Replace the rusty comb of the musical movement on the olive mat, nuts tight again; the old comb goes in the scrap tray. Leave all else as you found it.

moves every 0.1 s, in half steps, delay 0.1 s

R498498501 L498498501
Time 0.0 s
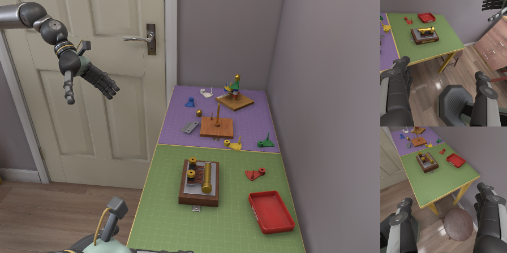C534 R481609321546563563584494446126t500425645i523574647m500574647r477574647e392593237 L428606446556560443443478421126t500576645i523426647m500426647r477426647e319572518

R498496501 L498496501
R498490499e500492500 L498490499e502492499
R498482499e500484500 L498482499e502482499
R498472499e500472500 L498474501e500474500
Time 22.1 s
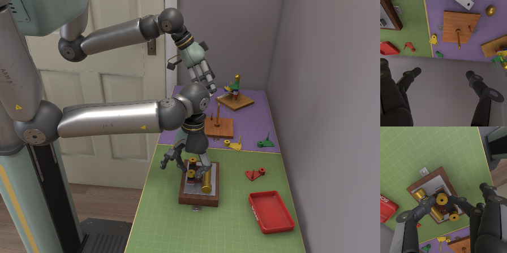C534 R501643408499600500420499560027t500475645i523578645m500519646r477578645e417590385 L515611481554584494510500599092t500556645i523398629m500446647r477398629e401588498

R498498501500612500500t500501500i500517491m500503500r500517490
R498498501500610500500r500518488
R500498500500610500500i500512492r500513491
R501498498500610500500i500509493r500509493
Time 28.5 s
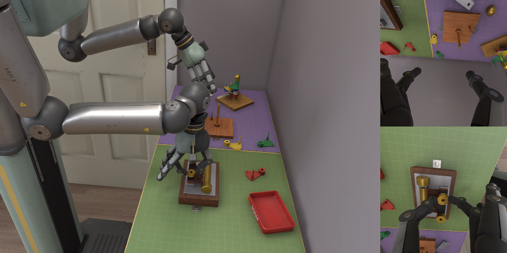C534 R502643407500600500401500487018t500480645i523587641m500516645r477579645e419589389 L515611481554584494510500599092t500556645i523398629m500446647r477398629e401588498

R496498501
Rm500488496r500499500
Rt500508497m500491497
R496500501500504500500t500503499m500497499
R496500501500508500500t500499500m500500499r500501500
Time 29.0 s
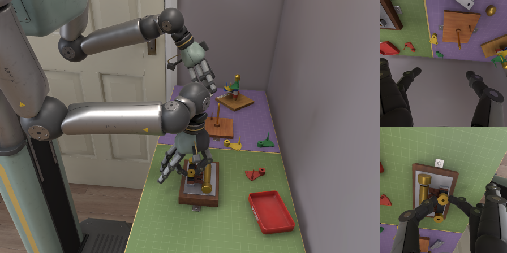C534 R502643407500600500402500482018t500480645i523587641m500516646r477578645e419589389 L515611481554584494510500599092t500556645i523398629m500446647r477398629e401588498

R496498501500510500500m500501500
R498498501500518500500t500499500
R498500501498552501500m500501500
R498500499498590501500t500497500m500503500
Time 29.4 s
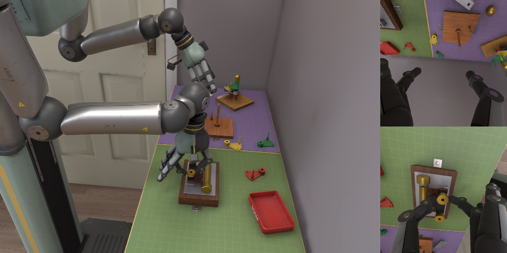C534 R501642407500600500401500490022t500478645i523587641m500517646r477579645e419589388 L515611481554584494510500599092t500556645i523398629m500446647r477398629e401588498

R498498499500608500500
R498498499499612498500t500497499
R499498498499610498500i500504498r500506497
R500500500500608500500t500499500i500508494m500502501r500513492
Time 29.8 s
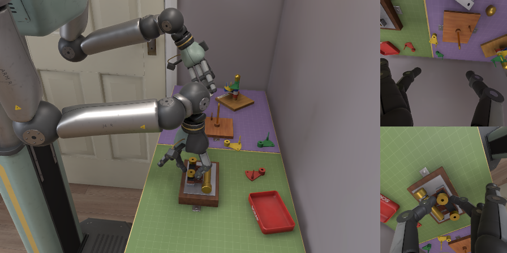C534 R501643408500600500420500560027t500476645i523587641m500520646r477579645e417590384 L515611481554584494510500599092t500556645i523398629m500446647r477398629e401588498

R500500500500610500500t500501500m500502501r500514492
R500498500500612500500t500501500i500505496m500502501r500513491
R499498498500614500500i500511491r500512491
R499498498500610500500m500501500r500509493
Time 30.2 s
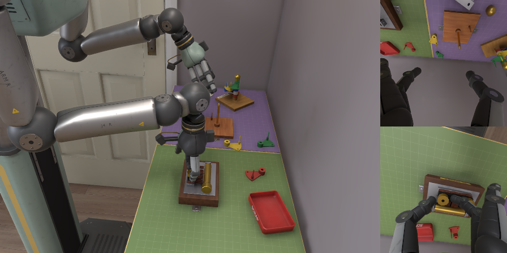C534 R502643408500600500491500600029t500475645i523591638m500522646r477593637e416591380 L515611481554584494510500599092t500556645i523398629m500446647r477398629e401588498

R498498499499610498500r500507495
R498498499498612499500i500507494
R500498500500608500500i500504496
R499500498500610500500
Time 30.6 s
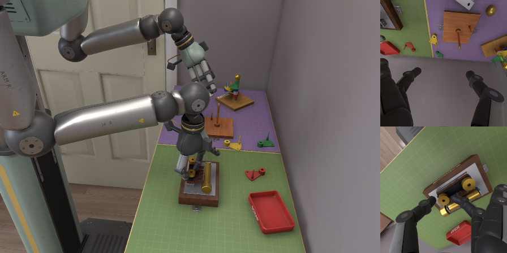C534 R502643407500600500567500574030t500475645i523600632m500523646r477603629e417591375 L515611481554584494510500599092t500556645i523398629m500446647r477398629e401588498

R498500499500612500500i500501499r500501499
R498498499500610500500
R498498499500610500500
R498498499500612500500r500502498
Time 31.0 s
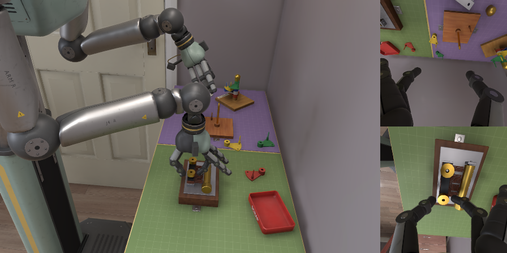C534 R502643407500600500600500501030t500475645i523603629m500523646r477601630e420590373 L515611481554584494510500599092t500556645i523398629m500446647r477398629e401588498

R498498499500610500500e529496486
R498498499500610500500
R498498499498610501500
R498500501498612501500
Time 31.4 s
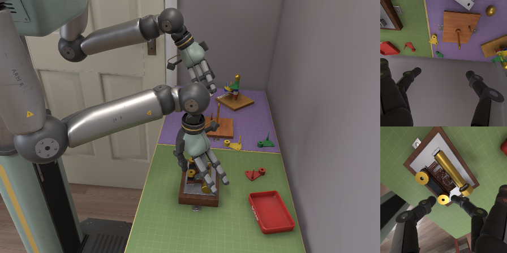C534 R502643407500600501568501426030t500475645i523603629m500523646r477601631e425590370 L515611481554584494510500599092t500556645i523398629m500446647r477398629e401588498

R498500499499610498500
R498498499499612498500
R496498499500612500500e513496496
R498498501500610500500e501500502
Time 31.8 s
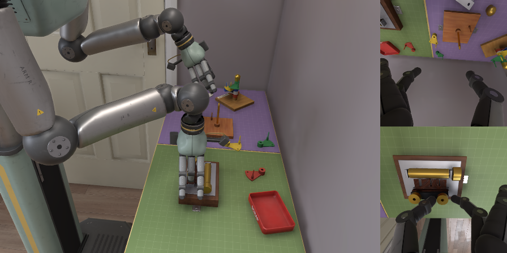C534 R501643407500600500490500401030t500475645i523603629m500523646r477601631e431588367 L515611481554584494510500599092t500556645i523398629m500446647r477398629e401588498

R496498501500612500500e499500502
R496498501500610500500e501500502
R498498501500612500500e501500502
R498500501500606500500t500501500m500499500r500502498
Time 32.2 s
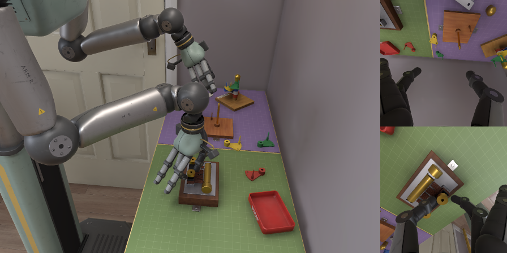C534 R501643407500600500420500440030t500475645i523603629m500523646r477601631e431588367 L515610481554584494510500599092t500556645i523398629m500446647r477398629e401588498

R498498501500562500500t500504500m500495500
R498498501500518500500
R498498499500494500500t500504500m500495500r500502498
R498500499500490500500t500501499m500498499
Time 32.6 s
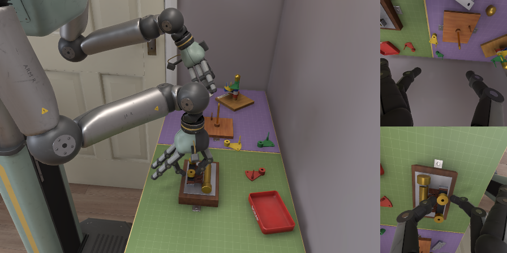C534 R501643407500600500401500484024t500477645i523603629m500519647r477601631e432588367 L515611481554584494510500599092t500556645i523398629m500446647r477398629e401588498

R498500499500488500500t500504499i500497502m500494498r500500499
R498498501500480500500t500508497i500494505m500489495r500497502
R498498501500446500500t500507498i500494505m500492497r500494505
R498498499500412500500t500508498i500494505m500491497r500495504
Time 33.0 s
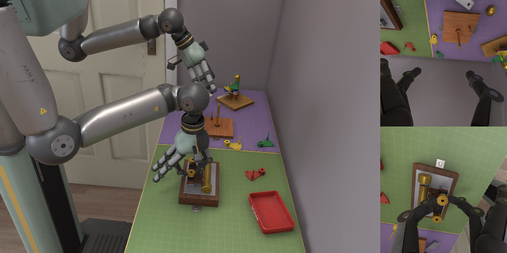C534 R501643407499600500403499474020t500478645i523600631m500516646r477597634e432588367 L515611481554584494510500599092t500556645i523398629m500446647r477398629e401588498

R498498499502396499500t500508498i500494505m500490497r500496503
R498498501502394499500t500509497i500493505m500489496r500497502
R498498499500392500500t500510497i500493504m500487495r500497502
R498498499500394500500i500494504
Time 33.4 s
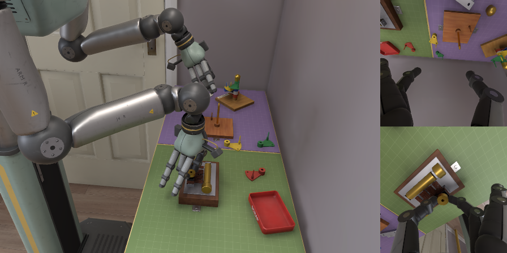C534 R501643407500600500444500417019t500479644i523593637m500516646r477591639e426589369 L515611481554584494510500599092t500556645i523398629m500446647r477398629e401588498

R498498501500392500500t500511497i500493504m500486495r500498501
R498498501502392499500i500493504r500498501
R498498499502394499500t500510497i500495503r500497502
R498498499500392500500i500496502r500496502
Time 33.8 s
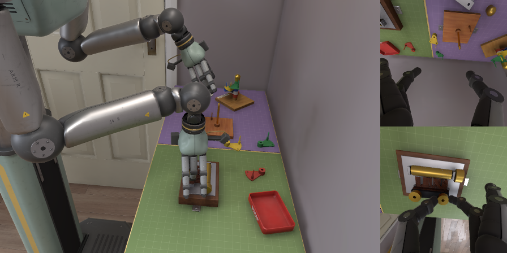C534 R502643407500600500520500402018t500480645i523584642m500516646r477588640e422590372 L515611481554584494510500599092t500556645i523398629m500446647r477398629e401588498

R498500501500394500500
R498500501500392500500
R496498499502394499500t500509497i500498501m500487495r500497501
R498498499502392499500r500496502
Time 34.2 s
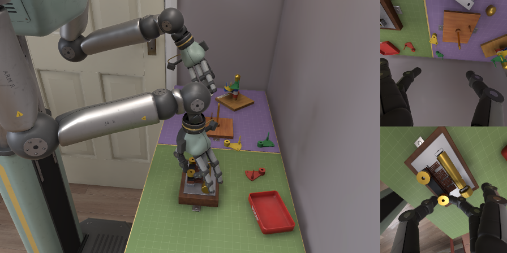C534 R502643407500600500585500447018t500480645i523580644m500516646r477584642e418591374 L515611481554584494510500599092t500556645i523398629m500446647r477398629e401588498

R498500501500394500500
R498500501500392500500t500508497r500496502
R498498499500394500500
R498498499500394500500
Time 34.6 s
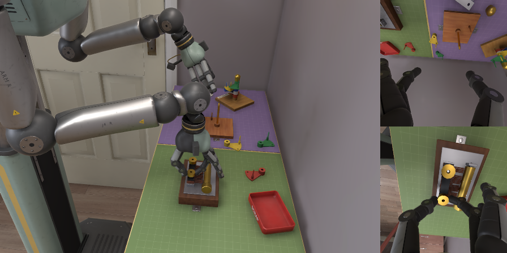C534 R502643408500600500597500524018t500480645i523579645m500516646r477580644e416591378 L515611481554584494510500599092t500556645i523398629m500446647r477398629e401588498

R498500501500392500500
R496500501501394502500
R496498499501394502500
R498498499500394500500t500509497m500485495r500499500
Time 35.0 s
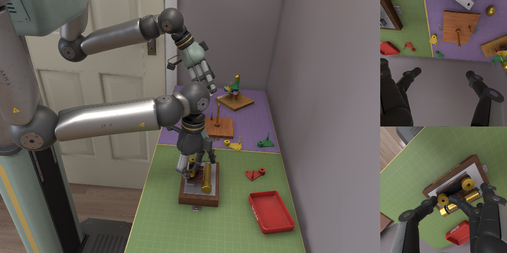C534 R502642408500600500551500586018t500480645i523579645m500516646r477578645e416590382 L515611481554584494510500599092t500556645i523398629m500446647r477398629e401588498

R498500499502392499500
R496498501502394499500
R496498501500396500500
R498500499500394500500m500487495e510498512
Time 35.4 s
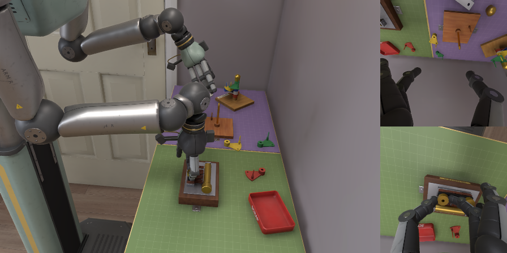C534 R501642407500600500473500596018t500480645i523579645m500516646r477577645e418590387 L515611481554584494510500599092t500556645i523398629m500446647r477398629e401588498

R498500499500394500500t500509497m500488496e503500503
R498498499500394500500t500508497m500489496e502500499
R498500499500392500500m500490496e502500499
R498500499500394500500e502500499
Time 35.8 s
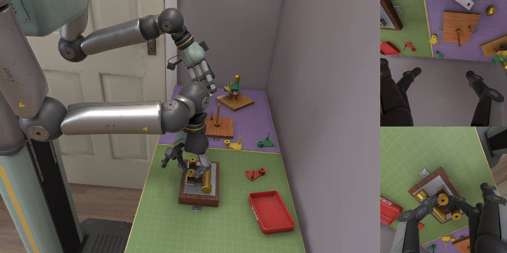C534 R501642407500600500413500549018t500480645i523579645m500516646r477577645e419590388 L515611481554584494510500599092t500556645i523398629m500446647r477398629e401588498

R498498501502414499500
R498498501502438499500t500509497m500488496e500500500
R498500501500468500500t500510497m500487495
R498500501499490498500m500486495
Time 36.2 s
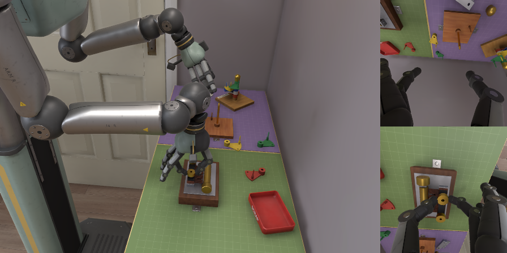C534 R501642407499600500401500487018t500480645i523579645m500516646r477577645e419589389 L515611481554584494510500599092t500556645i523398629m500446647r477398629e401588498

hold
R498498501500500500500
Rm500487495
R498500501
